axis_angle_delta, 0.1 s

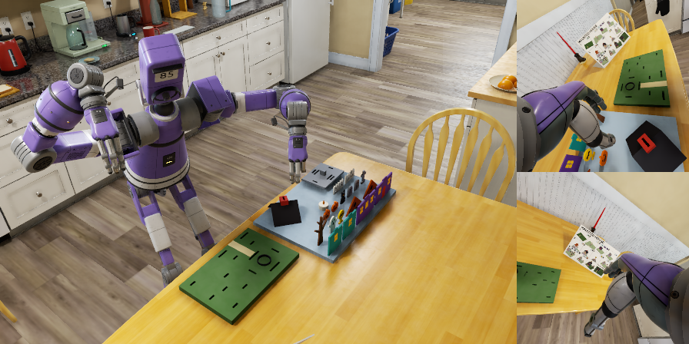R 418 -274 497, 0 0 -100, 99 -15 0, 96, tips 15 -12 123, 21 106 124, 4 106 125, -13 107 122. L 463 294 223, 0 -1 -100, -82 57 -1, 52, tips 15 -13 124, 24 -81 126, 6 -81 125, -10 -40 66. Base. Camera 1500 -505 1111, -71 44 -55, 56 83 -5

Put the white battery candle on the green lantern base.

right position: 0.0 0.0 0.0; rotation: -0.89 -0.45 -0.07 0.1
left position: 0.2 2.9 -2.9; rotation: 0.01 -0.06 -1.00 9.2; gripper: 5.4; thumb: 0.0 0.2 0.0; index: 0.0 0.0 0.0; middle: 0.0 -0.1 0.0; ring: 0.0 0.0 0.0
base: 0.0 0.0 0.0
